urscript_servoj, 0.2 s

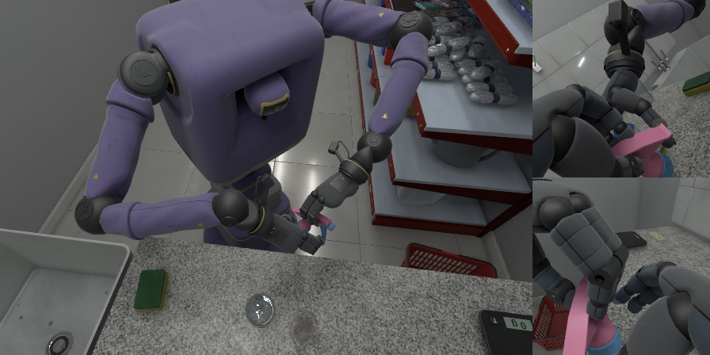R joints 50 50 -53 115 59 -53 63, 485 -134 168, -9 60 -79, 99 11 -2, 61, tips 17 5 106, 26 82 106, 7 82 106. L joints 105 11 -120 85 8 15 92, 481 -105 203, 4 -43 -90, -12 89 -44, 12, tips 19 -25 105, 26 -53 106, 7 -53 106. Torso joints 434. Camera 671 -374 774, -48 35 -80, 61 79 -1
servoj([0.8808, 0.8678, -0.9285, 2.0096, 1.0310, -0.9283, 1.1000]) # right
rq_move(65) # right
set_thumb([0.017, 0.005, 0.106]) # right
set_index([0.026, 0.082, 0.106]) # right
set_middle([0.007, 0.082, 0.106]) # right
servoj([1.8372, 0.2000, -2.1023, 1.4874, 0.1441, 0.2587, 1.5988]) # left
rq_move(218) # left
set_thumb([0.019, -0.025, 0.105]) # left
set_index([0.026, -0.053, 0.106]) # left
set_middle([0.007, -0.053, 0.106]) # left
set_torso([0.434])

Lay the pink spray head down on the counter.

servoj([0.8758, 0.8565, -0.9363, 2.0054, 1.0254, -0.9264, 1.0986]) # right
rq_move(95) # right
set_thumb([0.017, 0.010, 0.106]) # right
set_index([0.026, 0.076, 0.106]) # right
set_middle([0.007, 0.076, 0.106]) # right
servoj([1.8350, 0.1990, -2.0953, 1.4842, 0.1422, 0.2634, 1.5936]) # left
rq_move(255) # left
set_thumb([0.020, -0.059, 0.088]) # left
set_index([0.026, -0.029, 0.092]) # left
set_middle([0.007, -0.040, 0.100]) # left
